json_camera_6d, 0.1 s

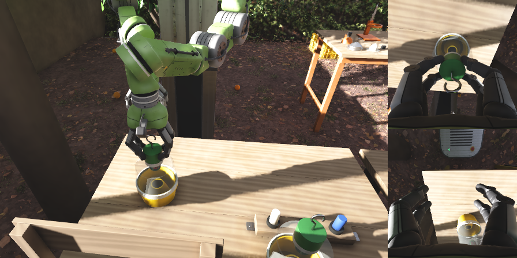R -161 -76 846, 1 80 60, 100 5 -8, 91, tips 18 -54 147, 18 53 147, -18 54 147, -18 -54 147. L -108 59 627, 0 80 60, -100 -2 2, 29, tips 19 22 145, 18 -23 146, -18 -23 145, -18 23 145. Base. Camera 1447, -1 -80 -60
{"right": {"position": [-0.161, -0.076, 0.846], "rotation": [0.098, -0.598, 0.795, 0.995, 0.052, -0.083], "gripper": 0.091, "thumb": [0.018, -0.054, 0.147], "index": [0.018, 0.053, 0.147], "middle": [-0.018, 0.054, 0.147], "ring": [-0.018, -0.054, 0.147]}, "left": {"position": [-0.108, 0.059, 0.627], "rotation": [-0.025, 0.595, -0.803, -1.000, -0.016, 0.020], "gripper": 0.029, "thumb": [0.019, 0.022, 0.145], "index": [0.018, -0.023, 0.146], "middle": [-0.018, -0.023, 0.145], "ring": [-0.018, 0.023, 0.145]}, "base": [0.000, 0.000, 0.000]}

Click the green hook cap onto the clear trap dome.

{"right": {"position": [-0.161, -0.076, 0.846], "rotation": [0.098, -0.599, 0.794, 0.995, 0.053, -0.082], "gripper": 0.092, "thumb": [0.018, -0.054, 0.147], "index": [0.018, 0.054, 0.147], "middle": [-0.018, 0.055, 0.147], "ring": [-0.018, -0.055, 0.147]}, "left": {"position": [-0.107, 0.070, 0.637], "rotation": [-0.024, 0.602, -0.798, -1.000, -0.012, 0.022], "gripper": 0.014, "thumb": [0.018, 0.001, 0.137], "index": [0.019, 0.010, 0.131], "middle": [-0.017, 0.008, 0.131], "ring": [-0.017, -0.010, 0.130]}, "base": [0.000, 0.000, 0.000]}
